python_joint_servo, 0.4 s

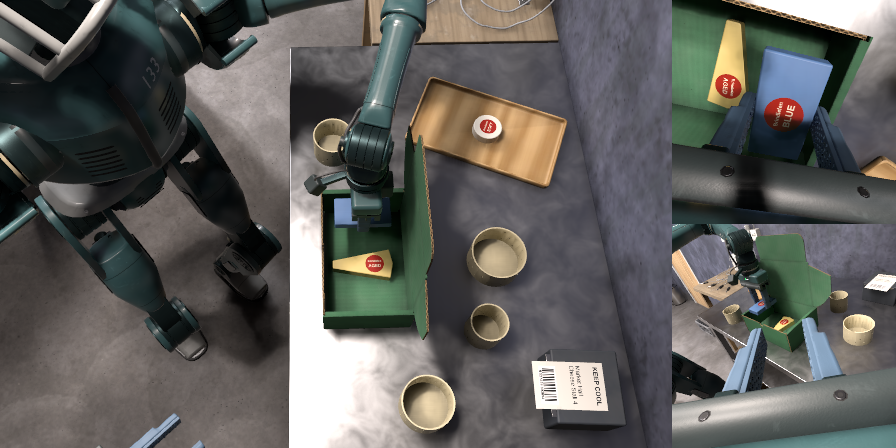R joints 103 61 -107 76 -2 76 88, 511 -235 1165, 0 98 -19, 100 0 0, 35. L joints 105 54 -112 117 -87 77 -73, 402 217 964, 1 -1 -100, -71 70 -1, 52. Torso joints 420. Base. Camera 696 -168 1971, -28 30 -91, 72 69 1
right.servo_j([1.790, 1.060, -1.875, 1.318, -0.041, 1.322, 1.529])
right.gripper.move(0.035)
left.servo_j([1.824, 0.936, -1.951, 2.050, -1.522, 1.336, -1.268])
left.gripper.move(0.052)
torso.move(0.420)
base.move(0.000, 0.000, 0.000)

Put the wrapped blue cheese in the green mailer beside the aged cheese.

right.servo_j([1.778, 1.061, -1.877, 1.319, -0.040, 1.319, 1.515])
left.servo_j([1.687, 0.906, -2.019, 1.994, -1.661, 1.205, -1.259])
left.gripper.move(0.049)
torso.move(0.426)
